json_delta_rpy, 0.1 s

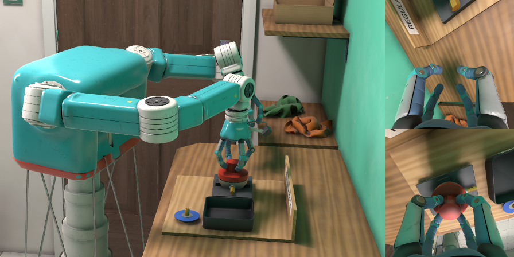R 483 -20 926, 0 -1 -100, -75 -66 1, 38, tips 0 -25 122, 25 0 123, 0 27 123, -26 0 123. L 466 191 979, 39 -8 -92, -79 -55 -28, 41, tips 0 28 123, 27 0 123, 0 -27 123, -27 0 123. Base. Camera 917 -1577 1560, -32 89 -32, 94 34 2

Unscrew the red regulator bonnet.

{"right": {"rotation": {"roll": 0.0, "pitch": -0.2, "yaw": -3.6}, "grip": 0.33, "thumb": {"thumb_x": 0.0, "thumb_y": -1.6, "thumb_z": 0.2}, "index": {"index_x": 1.7, "index_y": 0.0, "index_z": 0.1}, "middle": {"middle_x": 0.0, "middle_y": 1.9, "middle_z": 0.5}, "ring": {"ring_x": -1.7, "ring_y": 0.0, "ring_z": 0.2}}}
